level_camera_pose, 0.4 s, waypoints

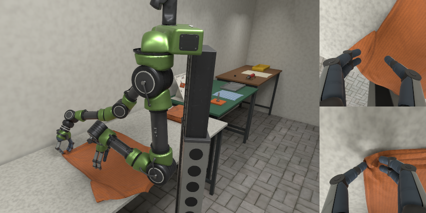R -587 837 1306, -3 100 2, 62 0 78, 27, tips 0 -22 144, 12 22 146, -12 22 146. L -280 723 1024, -14 99 0, 25 3 97, 54, tips 0 36 146, 12 -35 147, -12 -35 147. Base. Camera 1670, 1 36 93, 100 -3 0
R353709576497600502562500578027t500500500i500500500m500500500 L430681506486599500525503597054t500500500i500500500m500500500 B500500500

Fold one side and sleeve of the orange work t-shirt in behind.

R353709576497600502562500578014t500506500i500494499m500494499
